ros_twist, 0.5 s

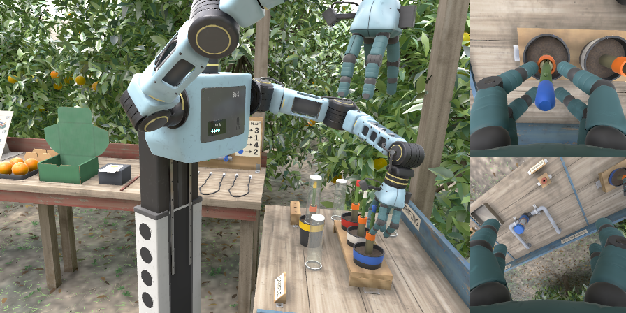R 557 -174 555, 0 0 -100, 0 100 0, 112, tips 19 -66 131, 19 66 131, -19 66 131, -19 -66 131. L 514 203 150, -17 -9 -98, -51 86 0, 21, tips 19 19 131, 19 -19 131, -19 -17 131, -19 17 130. Base. Camera 744 -789 592, -58 78 -25, 80 60 3

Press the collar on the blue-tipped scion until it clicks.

right_twist: {linear: {x: 0.000, y: 0.000, z: 0.000}, angular: {x: 0.00, y: 0.00, z: 0.00}}
right_gripper: {position: 0.112}
right_thumb: {thumb_x: 0.000, thumb_y: 0.000, thumb_z: 0.000}
right_index: {index_x: 0.000, index_y: 0.000, index_z: 0.000}
right_middle: {middle_x: 0.000, middle_y: 0.000, middle_z: 0.000}
right_ring: {ring_x: 0.000, ring_y: 0.000, ring_z: 0.000}
left_twist: {linear: {x: 0.001, y: -0.001, z: -0.020}, angular: {x: 0.00, y: 0.00, z: 0.00}}
left_gripper: {position: 0.010}
left_thumb: {thumb_x: 0.000, thumb_y: -0.012, thumb_z: -0.002}
left_index: {index_x: 0.000, index_y: 0.014, index_z: -0.004}
left_middle: {middle_x: 0.000, middle_y: 0.015, middle_z: -0.004}
left_ring: {ring_x: 0.000, ring_y: -0.012, ring_z: -0.003}
cmd_vel: {linear: {x: 0.000, y: 0.000}, angular: {z: 0.000}}
